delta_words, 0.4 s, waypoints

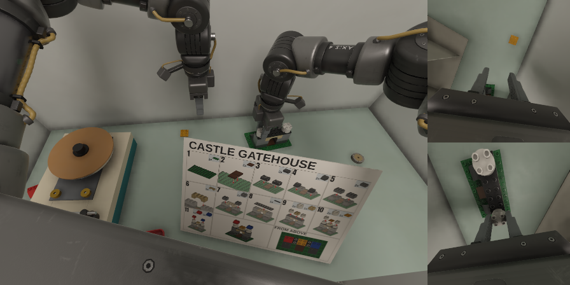R 167 535 421, 0 100 0, 22 0 -97, 30. L -44 432 441, 0 100 0, -11 0 99, 42. Base. Camera 626, 0 82 57, 100 0 0

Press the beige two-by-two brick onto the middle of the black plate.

R right 0 tipaway 0 open 13 L up 1 ccw 1 tipright 1 B500500500
